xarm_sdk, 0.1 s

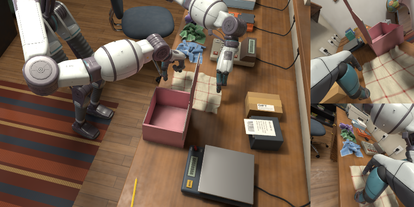R 659 -73 821, 1 1 -100, 45 89 1, 46, tips 22 12 153, 21 103 155, 8 54 93. L 878 -52 830, 1 -3 -100, -24 97 -3, 46, tips 21 -12 154, 21 -103 155, 9 -55 93. Base. Camera 1005 -1024 1743, -28 60 -75, 91 42 0
right.set_servo_cartesian([659.0, -72.9, 820.6, 179.5, 0.2, 153.1])
right.set_gripper_position(328)
right.move_thumb(21.6, 12.2, 153.2)
right.move_index(21.3, 103.0, 154.6)
right.move_middle(8.4, 54.2, 93.5)
left.set_servo_cartesian([878.0, -51.8, 830.3, -178.0, -0.1, -166.3])
left.set_gripper_position(331)
left.move_thumb(20.9, -12.3, 153.7)
left.move_index(21.1, -103.5, 154.7)
left.move_middle(8.8, -54.8, 93.1)
base.move(0.0, 0.0, 0.0)

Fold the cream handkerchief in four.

right.set_servo_cartesian([663.4, -78.0, 816.3, 179.7, -0.3, 160.6])
right.set_gripper_position(323)
right.move_thumb(21.6, 12.7, 153.2)
right.move_index(21.3, 102.8, 154.6)
right.move_middle(8.4, 54.2, 93.6)
left.set_servo_cartesian([880.8, -53.2, 821.9, -178.6, 0.0, -167.8])
left.set_gripper_position(334)
left.move_thumb(20.9, -12.4, 153.7)
left.move_index(20.8, -102.7, 154.5)
left.move_middle(8.8, -54.8, 93.2)
